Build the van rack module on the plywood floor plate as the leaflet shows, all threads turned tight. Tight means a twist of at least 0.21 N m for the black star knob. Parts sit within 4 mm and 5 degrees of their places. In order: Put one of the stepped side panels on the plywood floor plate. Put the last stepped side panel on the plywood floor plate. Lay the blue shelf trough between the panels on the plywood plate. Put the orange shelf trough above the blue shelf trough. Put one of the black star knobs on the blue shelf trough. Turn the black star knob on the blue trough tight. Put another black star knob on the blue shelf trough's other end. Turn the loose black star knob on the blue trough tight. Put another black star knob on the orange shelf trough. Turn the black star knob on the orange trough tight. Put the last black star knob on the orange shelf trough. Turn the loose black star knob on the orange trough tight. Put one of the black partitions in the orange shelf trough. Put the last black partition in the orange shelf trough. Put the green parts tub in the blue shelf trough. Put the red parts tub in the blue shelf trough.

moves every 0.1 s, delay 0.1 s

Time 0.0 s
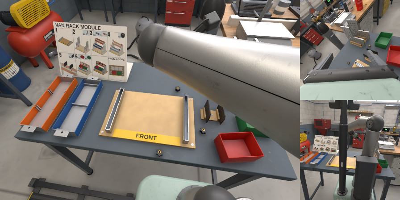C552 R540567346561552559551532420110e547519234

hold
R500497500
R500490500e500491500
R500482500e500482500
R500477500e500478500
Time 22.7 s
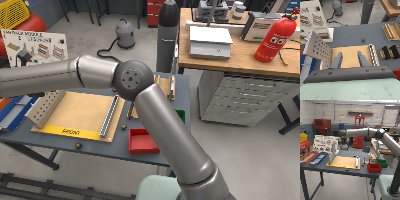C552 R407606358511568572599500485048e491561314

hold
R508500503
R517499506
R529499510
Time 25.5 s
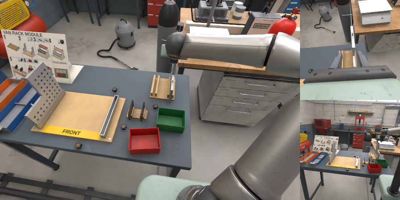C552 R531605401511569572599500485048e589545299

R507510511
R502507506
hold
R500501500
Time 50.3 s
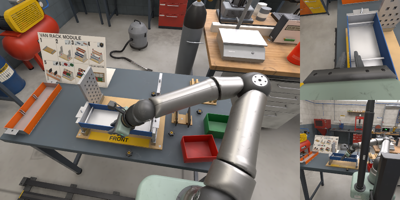C552 R458644325435575510515500599030e584586332

R502495500
R505488500
R510478499
R514468498e517485484
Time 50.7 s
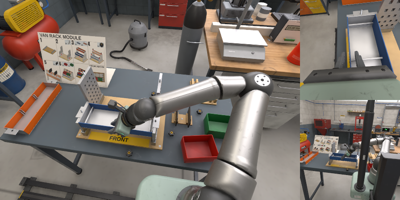C552 R459642325435575510515500599030e586585330

R514467497e518489485
R511473498
R507484499
R503493500
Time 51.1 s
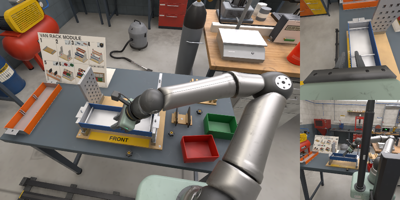C552 R464629324435575510515500599030e593580324

hold
hold
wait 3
R499500500
hold
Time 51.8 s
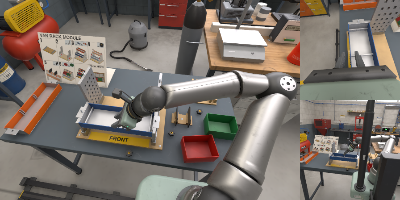C552 R465627324435575510515500599030e594579323

hold
hold
B500502500
B500507500
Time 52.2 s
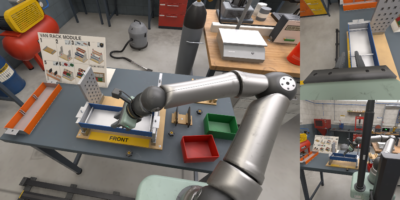C552 R465627324435575510515500599030e593579323

B500515500
B500523500
B500530500
B500537500
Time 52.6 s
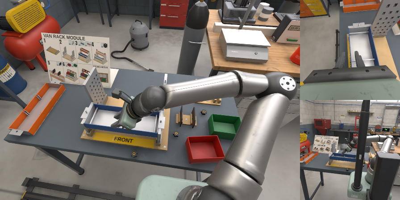C552 R465627324434575510515500599030e595579323

B500543500
B500549500
B500555500
B500560500
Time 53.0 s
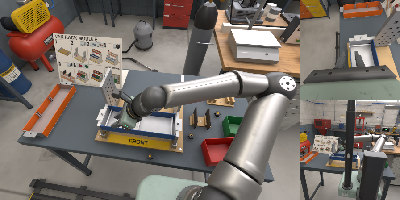C552 R465627324434575510515500599030e596579323

B500563500
B500566499
B501568499
B501569500
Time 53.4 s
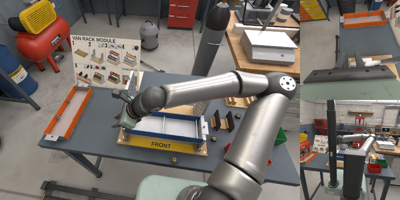C552 R465627324435575510515500599030e597579323

B499570500
B499570500
B501569500
B501567500
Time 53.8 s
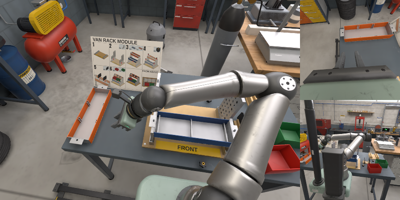C552 R465627324435575510515500599030e597579323

B500564500
B500560500
B500555500
B500550500
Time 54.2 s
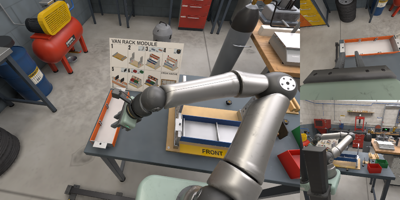C552 R465627324435575510515500599030e597579323

B500545500
B500539499
B500532499
B500524500
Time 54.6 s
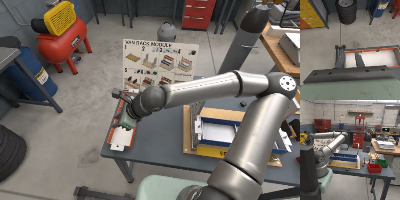C552 R465627324435575510515500599030e595579323

B500516500
B500509500
R501500500
hold
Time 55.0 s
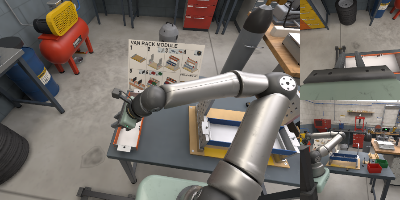C552 R465627324435575510515500599030e594579323

hold
hold
hold
R502501506500503500506
R504502513500507500500
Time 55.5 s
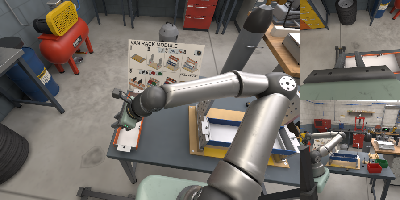C552 R465627324435575511516500599031e593579323

R507504520500511500500
R510506526500515500500
R512506528500517501500e504494493
R512506528500519501500e502494495
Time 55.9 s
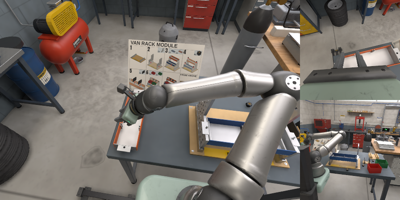C552 R468629334438575523534500594036e595576321

R512507526501519500500e498493497
R511507523501519500500e496493499
R511507520500519500500e495495502
R512506518500519500500e493495503
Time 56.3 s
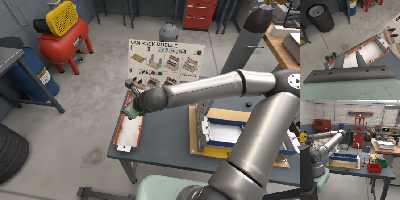C552 R474632345446574540559500580036e595574319

R512507515501519500500e492496504
R511507513501519500500
R510507510500519500500
R510507507500519500500
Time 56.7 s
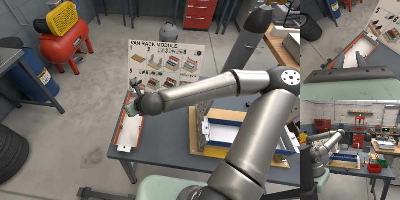C552 R479636351459574554580500560036e591572321

R510506504501519500500e483496508
R510506501501519500500e482497509
R510507498500519500500
R510507495500519500500
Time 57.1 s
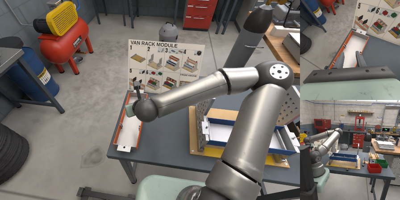C552 R483638352476573564594500535036e584570324

R509507493501519500500
R509507490501519500500e473496510
R508507488500519500500e472499511
R508508487500518500500e472499510
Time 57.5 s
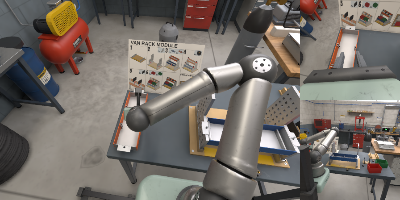C552 R487641349495573569600500507036e574567328

R507511491500515499500e476501509
R506514496500511499500e482505508
R504514502500506500500e491508507
R502512506500503500500
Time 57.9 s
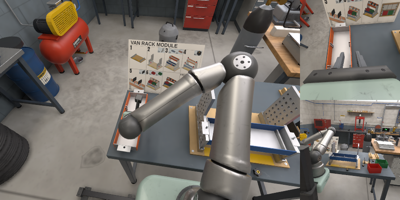C552 R490647346509572568599500487036e564568332

R501508505
R500504502
hold
hold
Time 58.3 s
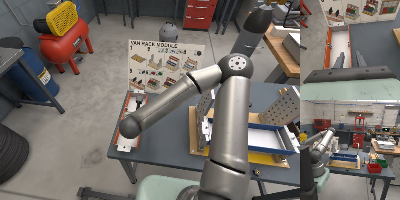C552 R491650347510572568599500485036e563570334

hold
R500507503
R501516507
R502522510e500516507
R502525511e500519508
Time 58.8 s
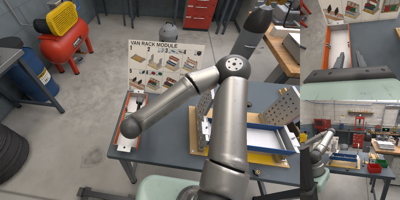C552 R491654349510572568599500485036e562572335

R501525512e498516507
R501522511e499515506
R501516509
R501510507
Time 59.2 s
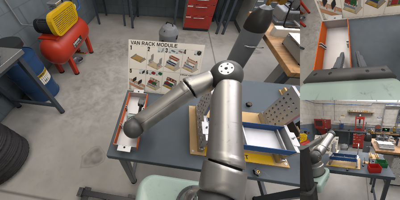C552 R492664354511573568599500485036e562579338

R501505504
hold
hold
R500500499500500500464
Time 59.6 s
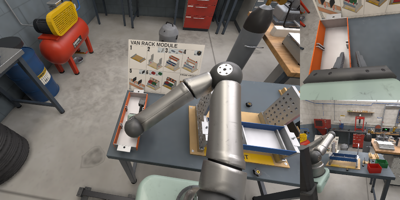C552 R492666356510572568599500485036e562581338

hold
hold
hold
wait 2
R500492500
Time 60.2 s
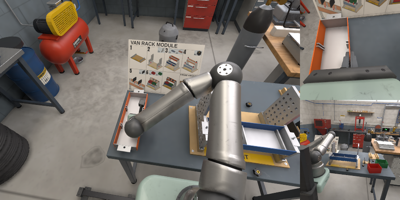C552 R492666356510572568599500485002e562581339

R499483500
R499470500e509482491
R500461500e512478487
R501464500e511478487
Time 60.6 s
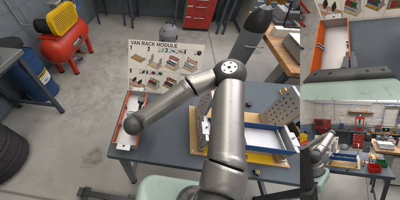C552 R492659356511573568599499485003e564576336

R500473500
R499486500
R500495500
R500499500
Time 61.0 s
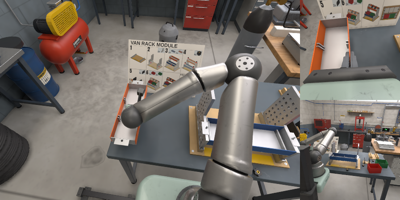C552 R492648356511573568599499485003e567569332

R500499500500500501500
hold
B500508500
B500523500
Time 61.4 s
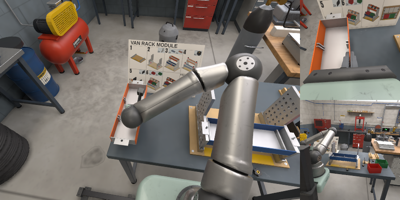C552 R492648356511573568599500485003e567569332

B500538500
B500549500
B500554500
B500552500
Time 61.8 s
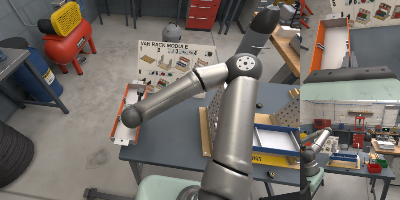C552 R492648356510573568599500485003e570569331

B500545500
B500534500
B500518500
hold
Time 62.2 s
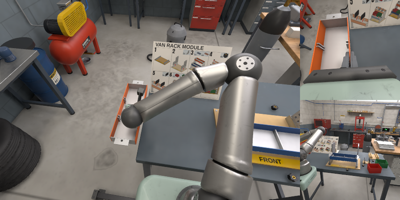C552 R492648356511573568599499485003e569569331

hold
hold
R499500500500500501500
hold
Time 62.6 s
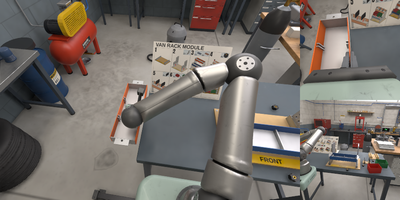C552 R492648356510573568599500485003e567569332

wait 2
R506492502500502501500
R513484505500503501500
R522474508500505500500e521486483
R528467511500508500500e527484478
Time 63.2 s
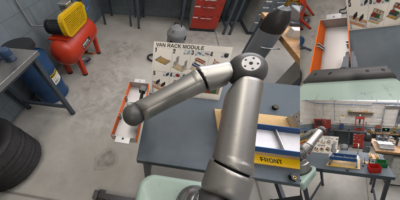C552 R495645357512573567598500483003e570567329

R533461513501509501500e530483473
R535458513501509501500e530482470
R536458511501510500500e527484471
R537460511501511500500e524487472
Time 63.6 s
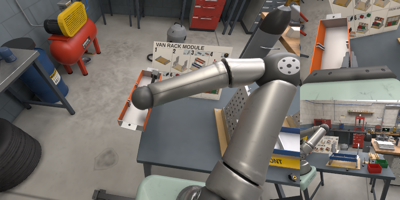C552 R508629362520573565596500471003e583559318

R540462511501511500500e523489471
R542464510500512501500e522491472
R544465508500512501500e520493472
R545467507501512500500e518494473
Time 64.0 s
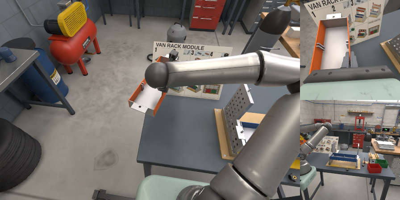C552 R526612366531573561589500455003e594554305

R546468505501513500500e516495475
R546471504501513500500e514496476
R550477502501514500500e514497476
R553484500500515500500e510491471
